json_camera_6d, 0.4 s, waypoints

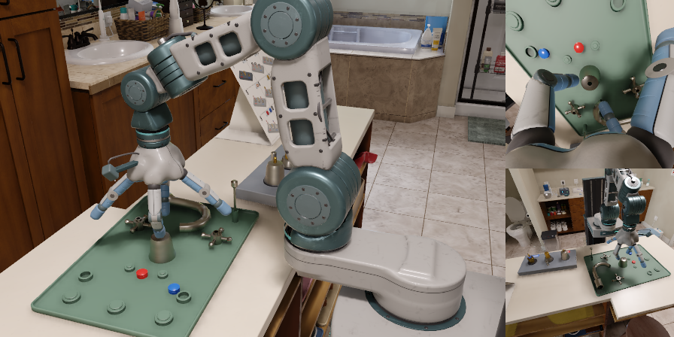R -176 97 967, 1 90 43, -4 -43 90, 57, tips 0 -38 157, 124 0 138, 0 38 157, -124 0 138. Base. Camera 589, -1 -90 -43
{"arm": {"position": [-0.176, 0.097, 0.967], "rotation": [-0.999, 0.029, -0.035, -0.044, -0.428, 0.903], "gripper": 0.057, "thumb": [0.000, -0.038, 0.157], "index": [0.124, 0.000, 0.138], "middle": [0.000, 0.038, 0.157], "ring": [-0.124, 0.000, 0.138]}, "base": [0.000, 0.000, 0.000]}

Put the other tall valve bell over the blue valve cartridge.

{"arm": {"position": [-0.180, 0.107, 0.968], "rotation": [-0.999, 0.025, -0.039, -0.046, -0.426, 0.903], "gripper": 0.058, "thumb": [0.000, -0.038, 0.157], "index": [0.123, 0.000, 0.138], "middle": [0.000, 0.038, 0.157], "ring": [-0.123, 0.000, 0.138]}, "base": [0.000, 0.000, 0.000]}
